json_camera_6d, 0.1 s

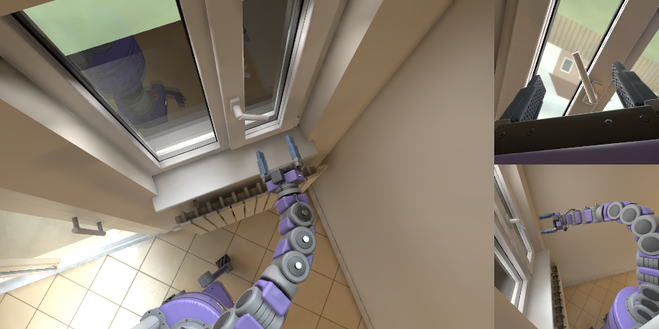R 81 -47 938, -24 -90 38, -77 41 49, 94. Base. Camera 2345, 0 -26 -97
{"arm": {"position": [0.081, -0.047, 0.938], "rotation": [0.588, 0.176, 0.790, -0.774, 0.408, 0.485], "gripper": 0.094}, "base": [0.000, 0.000, 0.000]}

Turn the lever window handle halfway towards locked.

{"done": true}
